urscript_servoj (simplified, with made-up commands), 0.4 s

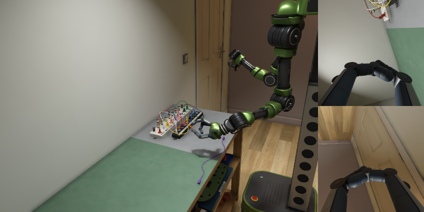R joints 15 7 113 -56 -102 -37, 533 -502 1064, 56 -65 -52, 83 48 28, 0, tips 0 -18 146, 12 -22 97, -12 20 146. L joints 61 -14 107 38 -47 -85, 444 528 974, 100 8 1, -3 51 -86, 0, tips 0 17 146, 12 21 97, -12 -20 147. Torso joints 685. Base. Camera -47 1650 1624, 50 -78 -39, -86 -51 -7
right: servoj([0.2588, 0.1274, 1.9766, -0.9714, -1.7780, -0.6518])
right: rq_move(255)
right: set_thumb([0.000, -0.018, 0.146])
right: set_index([0.012, -0.022, 0.097])
right: set_middle([-0.012, 0.020, 0.146])
left: servoj([1.0563, -0.2436, 1.8633, 0.6682, -0.8259, -1.4797])
left: rq_move(255)
left: set_thumb([0.000, 0.017, 0.146])
left: set_index([0.012, 0.021, 0.097])
left: set_middle([-0.012, -0.020, 0.147])
set_torso([0.685])
set_base([0.000, 0.000, 0.0000])

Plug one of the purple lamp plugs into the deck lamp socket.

right: rq_move(254)
right: set_index([0.012, -0.021, 0.097])
right: set_middle([-0.012, 0.020, 0.147])
left: servoj([1.1088, -0.2662, 1.8569, 0.6743, -0.8147, -1.1680])
left: set_index([0.012, 0.021, 0.098])
set_base([0.000, 0.000, -0.0003])
